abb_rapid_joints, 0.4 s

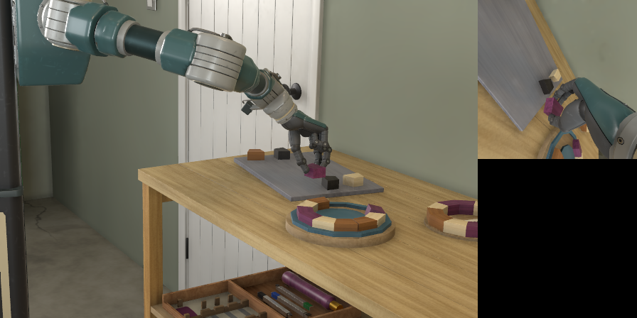R joints 78 47 -100 101 33 -59 50, 607 -175 79, 13 -34 -93, 94 33 2, 27, tips 15 25 124, 24 67 125, 6 67 125, -10 42 56, -22 42 51. Torso joints 798. Base. Camera -103 -1838 565, 29 92 -25, 95 -30 2
MoveAbsJ [77.9,46.8,-100.1,101.1,33.0,-59.5,49.5], vmax, fine, tool0;
g_MoveTo 26.7;
Set_thumb [15.0,25.5,124.0];
Set_index [24.1,67.0,125.4];
Set_middle [5.9,67.4,125.4];
Set_ring [-10.0,42.0,56.1];
Set_little [-21.8,41.7,51.1];
Set_torso [797.7];
Set_base [0.0,0.0,0.0];

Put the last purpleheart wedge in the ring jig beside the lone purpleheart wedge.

MoveAbsJ [78.8,55.3,-100.8,94.8,33.7,-48.2,45.2], vmax, fine, tool0;
g_MoveTo 12.1;
Set_thumb [16.3,44.8,119.0];
Set_index [22.8,56.4,122.6];
Set_middle [5.5,57.9,122.2];
Set_ring [-10.3,41.9,56.3];
Set_little [-21.1,40.9,51.7];
Set_torso [796.8];
Set_base [-0.1,-0.2,0.0];
